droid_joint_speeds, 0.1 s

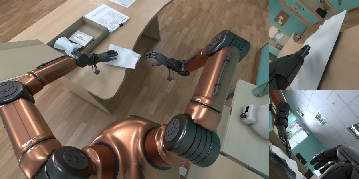R joints 39 59 -2 96 -95 -80 13, 502 -234 786, 52 64 -57, 35 45 82, 46, tips 13 10 105, 17 68 105, 3 69 105, -11 69 102. L joints 36 80 56 89 -80 24 -14, 576 14 747, 11 -18 -98, -52 83 -21, 25, tips 47 -87 63, 23 -121 82, 4 -129 86, -15 -122 81. Torso joints 31. Camera 41 -16 1400, 43 -12 -90, -26 -97 0

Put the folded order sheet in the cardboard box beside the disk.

[0.00, 0.03, 0.00, -0.02, 0.00, 0.00, -0.01, 0.43, 0.000, 0.000, 0.000, 0.000, 0.000, 0.000, 0.000, 0.000, 0.000, 0.000, 0.000, 0.000, 0.10, -0.07, 0.16, 0.09, 0.02, 0.15, -0.01, 0.69, 0.000, 0.000, 0.000, 0.000, 0.000, 0.000, 0.000, -0.002, -0.012, 0.000, 0.000, 0.000, 0.010]
